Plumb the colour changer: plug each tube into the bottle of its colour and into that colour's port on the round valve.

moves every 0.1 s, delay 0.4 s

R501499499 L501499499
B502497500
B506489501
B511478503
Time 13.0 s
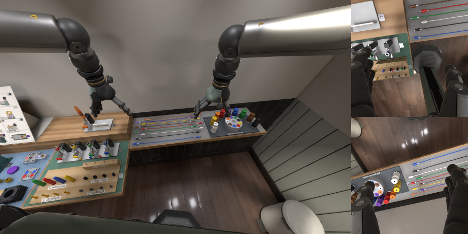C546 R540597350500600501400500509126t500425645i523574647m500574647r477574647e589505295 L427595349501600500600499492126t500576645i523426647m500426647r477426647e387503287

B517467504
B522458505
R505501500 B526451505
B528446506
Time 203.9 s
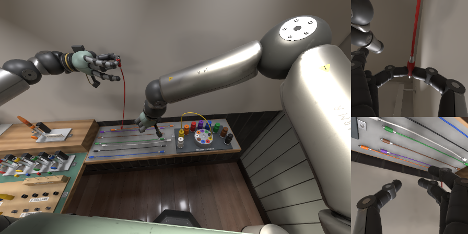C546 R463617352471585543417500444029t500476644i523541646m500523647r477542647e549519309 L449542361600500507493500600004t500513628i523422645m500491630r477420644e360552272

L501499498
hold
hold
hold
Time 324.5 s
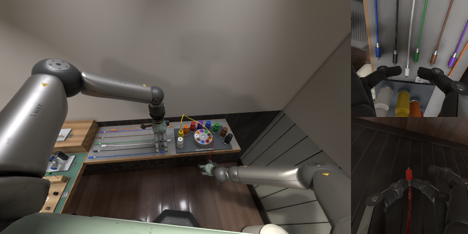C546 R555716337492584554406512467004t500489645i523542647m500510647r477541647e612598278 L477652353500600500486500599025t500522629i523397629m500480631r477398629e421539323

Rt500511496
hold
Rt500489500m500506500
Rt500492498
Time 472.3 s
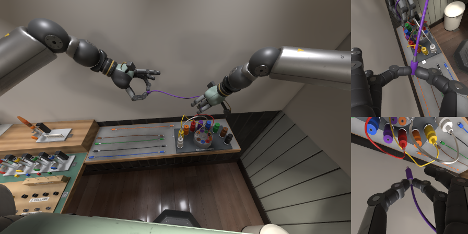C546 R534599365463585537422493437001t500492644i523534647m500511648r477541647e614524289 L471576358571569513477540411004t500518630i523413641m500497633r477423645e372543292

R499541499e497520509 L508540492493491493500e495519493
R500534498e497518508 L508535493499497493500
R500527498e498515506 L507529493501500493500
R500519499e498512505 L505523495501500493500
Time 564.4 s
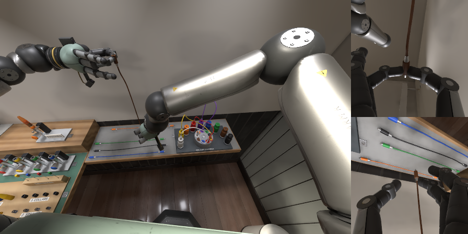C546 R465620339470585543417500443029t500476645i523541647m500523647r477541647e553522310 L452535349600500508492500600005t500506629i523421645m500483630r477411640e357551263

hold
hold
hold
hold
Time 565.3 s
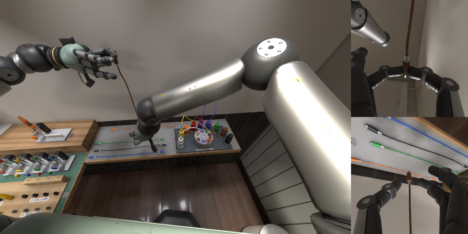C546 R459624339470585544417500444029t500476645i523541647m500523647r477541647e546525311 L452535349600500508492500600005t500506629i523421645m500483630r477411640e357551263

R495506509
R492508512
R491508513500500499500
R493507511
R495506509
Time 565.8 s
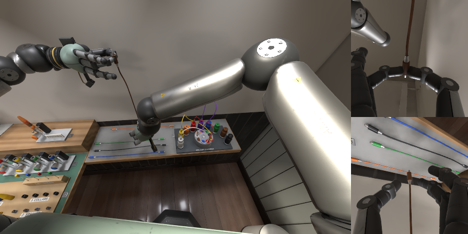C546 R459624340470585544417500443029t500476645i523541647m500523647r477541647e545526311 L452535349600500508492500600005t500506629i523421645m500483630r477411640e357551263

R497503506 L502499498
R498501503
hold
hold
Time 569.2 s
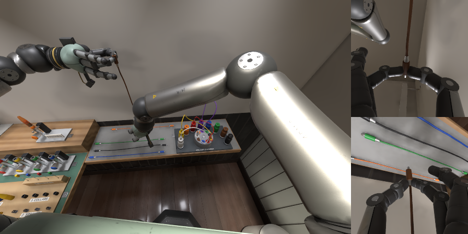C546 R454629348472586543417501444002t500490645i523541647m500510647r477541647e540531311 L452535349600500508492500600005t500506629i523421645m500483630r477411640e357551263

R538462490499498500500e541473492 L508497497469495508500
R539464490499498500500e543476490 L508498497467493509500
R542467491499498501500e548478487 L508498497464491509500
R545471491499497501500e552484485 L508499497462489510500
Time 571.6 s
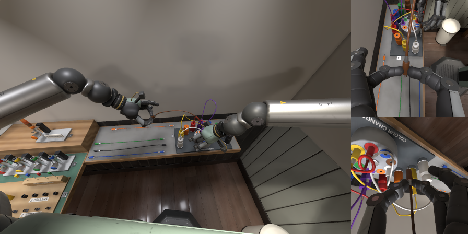C546 R529632341460585535429495430002t500490645i523541647m500510647r477541647e620537288 L473604345569572512509508401005t500506629i523421645m500483630r477411640e367555285

R506499506 L502506499
hold
L501499499
hold
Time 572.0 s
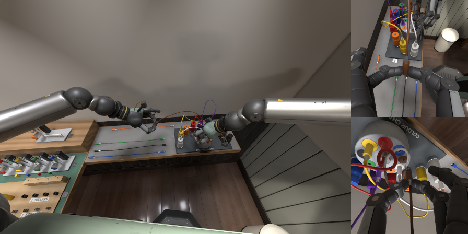C546 R533633348460585535429495430002t500490645i523541647m500510647r477541647e620538288 L475614344575564514514505401005t500506629i523421645m500483630r477411640e365560282

hold
hold
hold
R499499499
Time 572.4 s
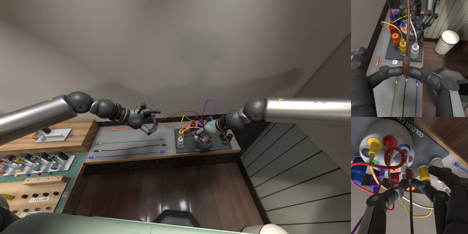C546 R534633349460585535429495430002t500490645i523541647m500510647r477541647e620539288 L475615344577563514514505401005t500506629i523421645m500483630r477411640e365562281

hold
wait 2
R497500494
R494500491
R495504492
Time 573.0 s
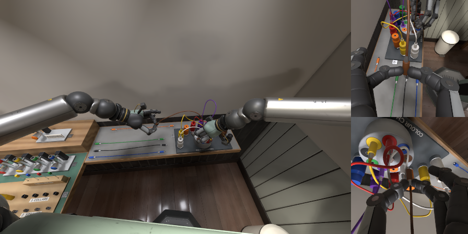C546 R533633349460585535429495430002t500490645i523541647m500510647r477541647e620539288 L475615344577563514514505401005t500506629i523421645m500483630r477411640e365562281

R498508496
R501509499
R503507502
R505503504
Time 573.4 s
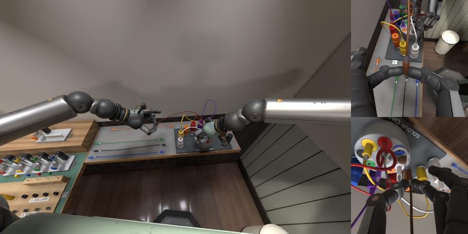C546 R532634347460585535429495430002t500490645i523541647m500510647r477541647e620539288 L475615344577563514514505401005t500506629i523421645m500483630r477411640e365562281

R505500505
R504499503
R502499501
hold
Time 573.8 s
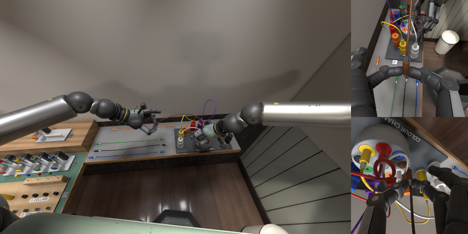C546 R532637347460585535429495430002t500490645i523541647m500510647r477541647e620541289 L475615344577563514514505401005t500506629i523421645m500483630r477411640e365562281

hold
hold
R501501500499500501500
R501503501498500501500
R501504501
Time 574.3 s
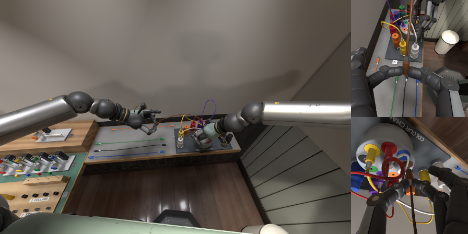C546 R533637349460585535429495430002t500491644i523541647m500510647r477541647e620541289 L475615344577563514514505401005t500506629i523421645m500483630r477411640e365562281

R501504500499500500500
R501503499
R501503498
R501504499
R501504499
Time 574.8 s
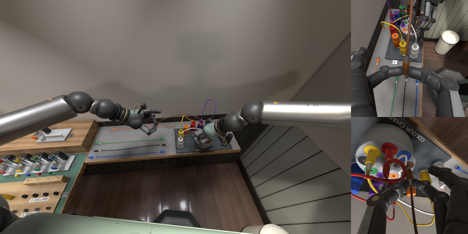C546 R534638349459585533429493430002t500491644i523541647m500510647r477541647e620542289 L475615344577563514514505401005t500506629i523421645m500483630r477411640e365562281

Rt500498502m500492497
Rt500496502m500488495
Rt500496503
Rt500497502m500488495
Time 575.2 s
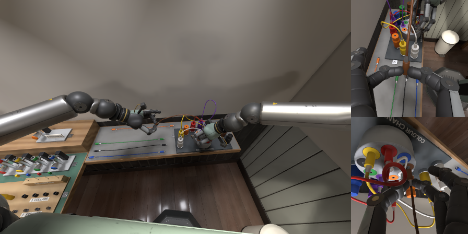C546 R534639350459585533429493430001t500491644i523541647m500511647r477541647e620543289 L475615344577563514514505401005t500506629i523421645m500483630r477411640e365562281

Rt500500501m500488495
Rt500504499m500488495
hold
L500499499
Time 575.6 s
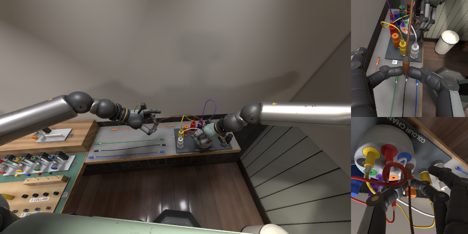C546 R534640350459585533429493430003t500489645i523541647m500509646r477541647e620543290 L475615344577563514514505401005t500506629i523421645m500483630r477411640e365562282

hold
hold
R499502496501500498500
R498501494503500497500e495496504
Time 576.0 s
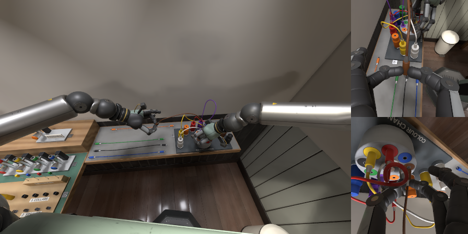C546 R534640350459585533429493430002t500486647i523541647m500506646r477541647e620543290 L475615344577563514514505401005t500506629i523421645m500483630r477411640e365562282

R498500494503500497500
R498500494502500497500
hold
hold
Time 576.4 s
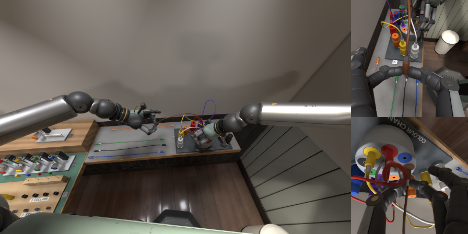C546 R533640349461585534428495430002t500486647i523541647m500506646r477541647e619543290 L475615344577563514514505401005t500506629i523421645m500483630r477411640e365562281

hold
hold
R500500498
R500499498
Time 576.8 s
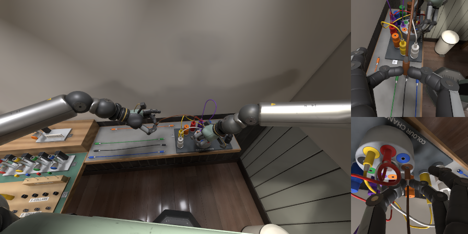C546 R533639348464585537428500430002t500486647i523541647m500506646r477541647e618540290 L475614344577563514514505401005t500506629i523421645m500483630r477411640e365562281

R499499498500500500500
hold
hold
hold
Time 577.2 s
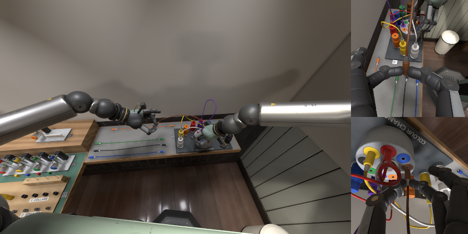C546 R533639348464586537428500430002t500486647i523541647m500506646r477541647e618540290 L475614344577563514514505401005t500506629i523421645m500483630r477411640e365561281

hold
R500500499t500508497i500541495m500498499r500541495
Rt500512495i500557486m500491496r500557486
Rt500518492i500544488m500482491r500544489
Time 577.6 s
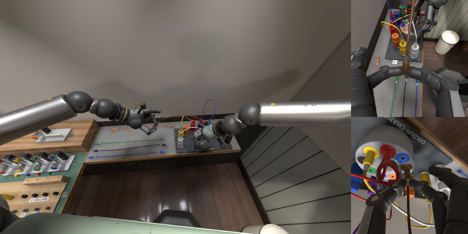C546 R533639348464586537428500430002t500486647i523541647m500506646r477541647e618540290 L475614344577563514514505401005t500506629i523421645m500483630r477411640e365561281

Rt500521489i500513495m500474485r500514495
Rt500522488i500494504m500471482r500495503
Rt500523487i500493504m500468480r500493504
Ri500493504r500493504
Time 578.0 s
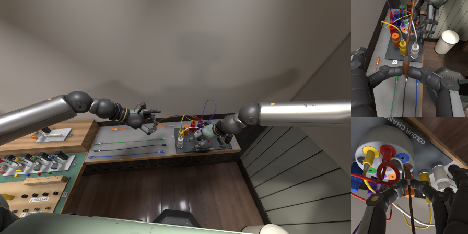C546 R533639348464586537428500430002t500488646i523575645m500508646r477574645e618540290 L475614344577563514514505401005t500506629i523421645m500483630r477411640e365561281

Rr500495503
Ri500495502r500493503
Ri500490504r500489505
Ri500487506r500487506
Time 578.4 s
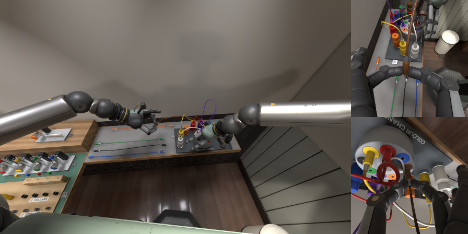C546 R533639348464586537428500430000t500490645i523585642m500508646r477586641e618540290 L475614344577563514514505401005t500506629i523421645m500483630r477411640e365561281

Ri500487505r500487505
Ri500488504r500489504
hold
Rt500522488i500493501r500494501
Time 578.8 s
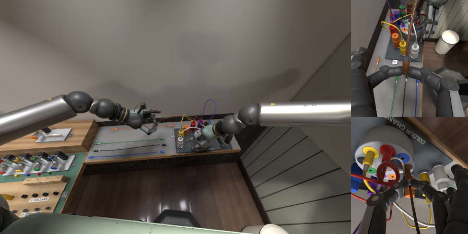C546 R533639348464586537428500430000t500490645i523577645m500508646r477576646e618540290 L475614344577563514514505401005t500506629i523421645m500483630r477411640e365561281

Ri500495501
hold
hold
R501499499498500502500
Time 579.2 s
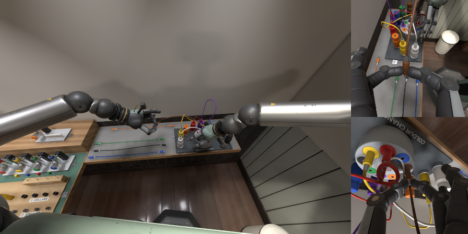C546 R533639348464586537428500430000t500490645i523563650m500508646r477563650e618540290 L475614344577563514514505401005t500506629i523421645m500483630r477411640e365561281

R502499500497500503500
R502499501497500504500
R502499501497500504500
hold
R500499499499500501500
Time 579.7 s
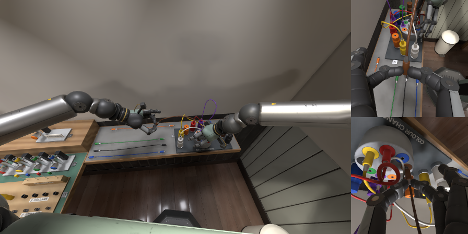C546 R533639348462586535428497430000t500490645i523560651m500508646r477561650e618540290 L475614344577563514514505401005t500506629i523421645m500483630r477411640e365561281

hold
hold
hold
hold
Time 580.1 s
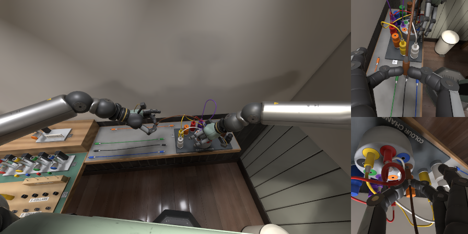C546 R533639349459585533429492431000t500490645i523560651m500508646r477561650e620541289 L475614344577563514514505401005t500506629i523421645m500483630r477411640e365561281

R500504500
R501509501
R501514500
R502518498
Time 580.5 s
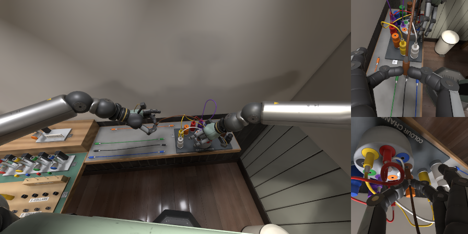C546 R533639349459585532429492431000t500490645i523560651m500508646r477561650e620541289 L475614344577563514514505401005t500506629i523421645m500483630r477411640e365561281

R503519497
R504521496i500497500r500496500
hold
Ri500497500r500496500
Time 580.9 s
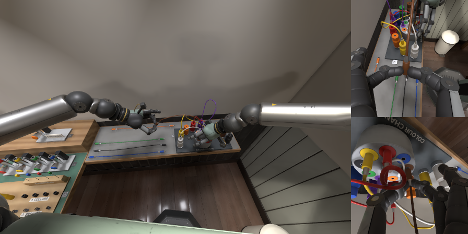C546 R533640350458584533429492430000t500492644i523560651m500509646r477561650e620543290 L475614344577563514514505401005t500506629i523421645m500483630r477411640e365562282

R502512496i500497500r500496500
R501506497i500497500r500496500
R501503497t500514493i500497499m500478489r500496500
R501500497
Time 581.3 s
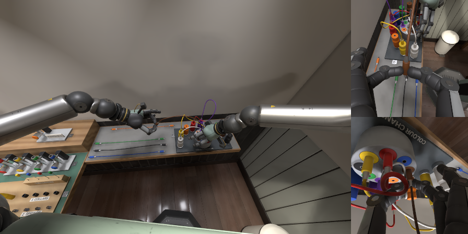C546 R533642351458584534429492430000t500493643i523557651m500509646r477557651e620545291 L475615345577563514514505401005t500506629i523421645m500483630r477411640e365562283

hold
R500500498i500495499r500496499
hold
Ri500495499r500496499
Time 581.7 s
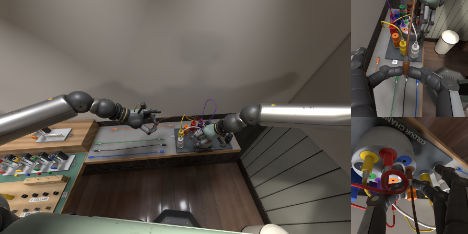C546 R533641350458585533429491431000t500492643i523553650m500509646r477553650e620544290 L475615344577563514514505401005t500506629i523421645m500483630r477411640e365562282

Rt500498499i500497499m500498498r500498499
Rt500493497i500497499m500505499r500498499
Rt500493497i500497499m500505499r500498499
Rt500493497i500497499m500506499r500497499
Rt500488500i500497499m500507500r500497499
